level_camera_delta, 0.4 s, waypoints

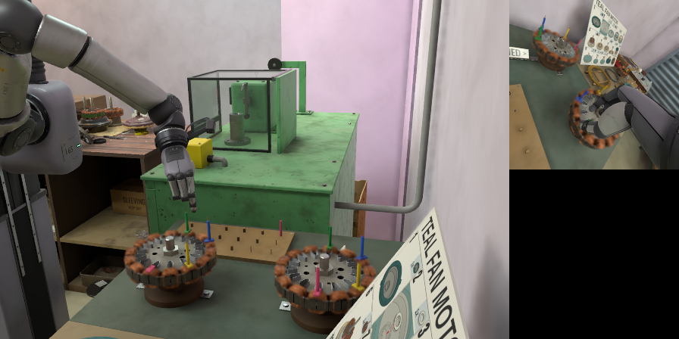R -128 317 781, 17 98 -3, 16 -5 -99, 12, tips 12 22 105, 12 56 106, 5 37 62, -8 34 55. Base. Camera 449, -1 31 95, 100 3 0

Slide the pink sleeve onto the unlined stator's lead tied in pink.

R631537585505491500501t500500500i500500500m500500500r500500499 B500500500
